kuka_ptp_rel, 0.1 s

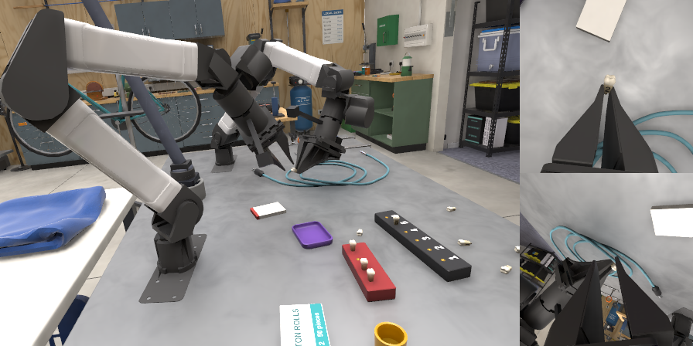R joints 43 -36 137 40 88 -60, 267 -149 126, 44 46 -77, -84 -10 -54, 19. L joints 38 40 72 76 60 68, 299 -37 73, -40 -33 -86, -55 83 -6, 6. Camera 257 -786 326, -7 94 -32, 100 4 -9

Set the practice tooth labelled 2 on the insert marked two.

R: PTP_REL {A1 2.70, A2 3.33, A3 -0.96, A4 -2.10, A5 -0.01, A6 -0.33}
L: PTP_REL {A1 -1.32, A2 0.00, A3 2.50, A4 -0.31, A5 -4.46, A6 2.06}
L: GRIP(2.3)
